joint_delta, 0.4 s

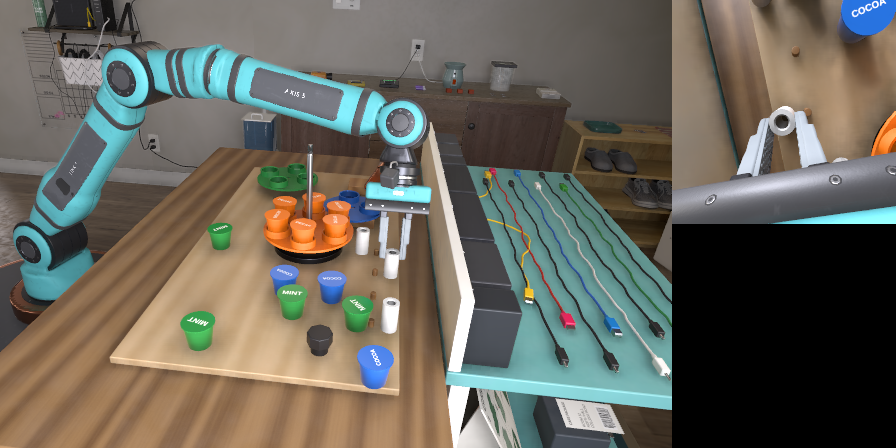R joints 19 34 64 -20 77 -101, 927 -383 59, -3 -34 -94, -100 9 0, 24. Camera 820 -1137 492, 0 89 -45, 100 2 4

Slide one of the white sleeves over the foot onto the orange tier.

R497476456504565480495
